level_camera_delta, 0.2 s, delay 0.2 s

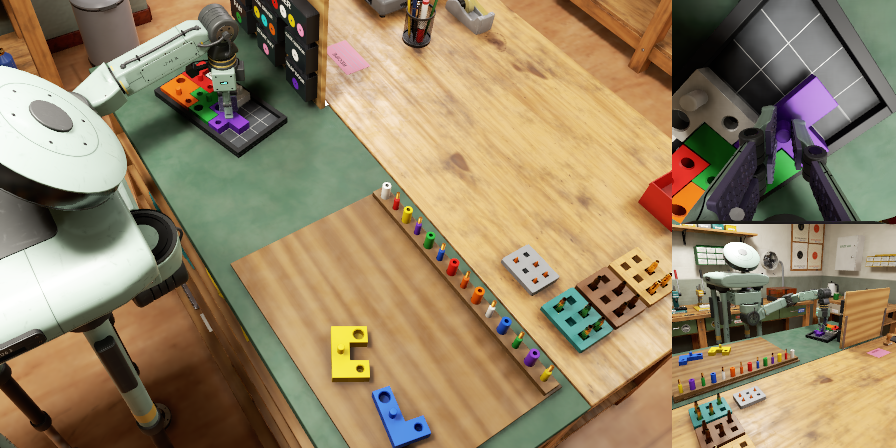R -215 1130 1171, 0 100 0, 12 0 -99, 13. Base. Camera 2079, 3 81 59, 100 -4 0

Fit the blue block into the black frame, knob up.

R499487501500500500513 B500500500
